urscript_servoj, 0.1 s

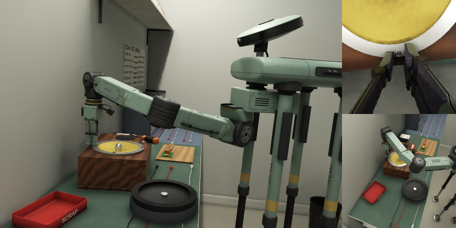R joints -34 104 81 80 78 102 146, 794 -71 154, -1 0 -100, 24 97 0, 16. Torso joints 612. Base. Camera 618 1108 462, -11 -98 -15, -99 10 7
servoj([-0.5949, 1.8076, 1.4067, 1.3892, 1.3583, 1.7748, 2.5507])
rq_move(222)
set_torso([0.612])
set_base([0.000, 0.000, 0.0000])

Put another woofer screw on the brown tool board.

servoj([-0.5923, 1.8072, 1.4067, 1.3873, 1.3589, 1.7753, 2.5588])
rq_move(239)
